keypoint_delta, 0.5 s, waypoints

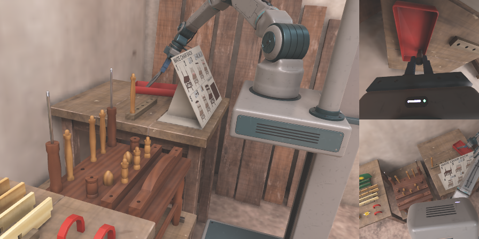R -58 344 1511, -46 89 -5, 11 0 -99, 18. Base. Camera 1255, 3 38 93, 100 -8 0

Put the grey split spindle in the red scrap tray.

R507546502572523489568523525
